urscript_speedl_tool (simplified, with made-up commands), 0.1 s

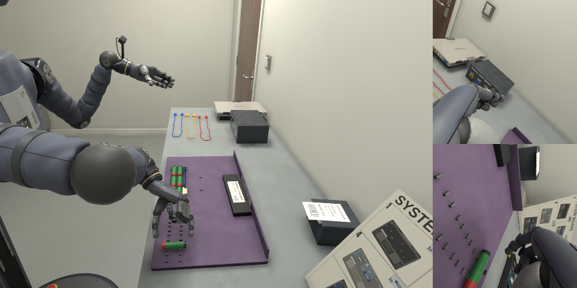R -92 504 491, 7 71 -70, 100 0 9, 50, tips 15 3 124, 15 91 126, 6 43 74, -10 40 66, -21 39 60. L -212 239 1031, 74 41 -53, -56 -7 -83, 96, tips 15 12 123, 21 -106 124, 4 -106 125, -13 -107 122, -28 -104 102. Camera 566, 2 44 90, 100 -4 0

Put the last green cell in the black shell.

right: speedl(in_tool([0.028, 0.001, 0.029, 0.00, 0.00, 0.00]), a=5)
right: rq_move(123)
right: set_thumb([0.000, 0.000, 0.000])
right: set_index([0.000, 0.000, 0.000])
right: set_middle([0.000, 0.000, 0.000])
right: set_ring([0.000, 0.000, 0.000])
right: set_little([0.000, 0.000, 0.000])
left: speedl(in_tool([0.000, 0.000, 0.000, 0.00, 0.00, 0.00]), a=5)
left: rq_move(0)
left: set_thumb([0.000, 0.000, 0.000])
left: set_index([0.000, 0.000, 0.000])
left: set_middle([0.000, 0.000, 0.000])
left: set_ring([0.000, 0.000, 0.000])
left: set_little([0.000, 0.000, 0.000])
